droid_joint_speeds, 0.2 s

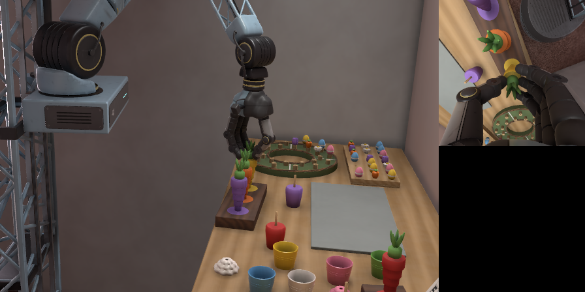R joints -58 46 -58 131 66 42 168, 533 86 143, 0 0 -100, -81 59 1, 21, tips 0 -21 175, 30 15 176, 0 23 179, -30 14 176. Torso joints 582. Base. Camera 415 -1494 636, 2 96 -29, 100 -1 3

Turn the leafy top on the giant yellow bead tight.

[0.03, -0.05, 0.04, 0.00, -0.07, -0.03, -0.26, 0.96, 0.000, -0.038, 0.013, 0.000, 0.000, 0.000, 0.000, 0.049, 0.015, 0.000, 0.000, 0.000, 0.000, 0.000, 0.000, 0.00]
